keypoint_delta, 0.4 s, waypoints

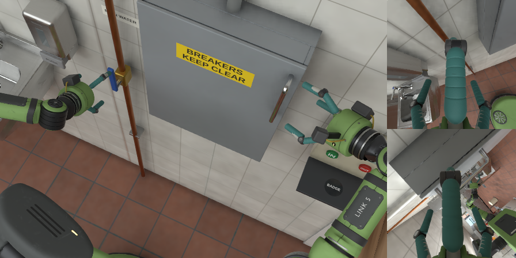R 268 846 449, -60 35 72, 18 93 -31, 102. L -236 1147 664, 32 59 74, 90 4 -42, 102. Camera 2350, 4 91 41, 100 -4 0

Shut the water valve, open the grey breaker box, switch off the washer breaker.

R515579491520449502435447494 L508552519509483506508494505
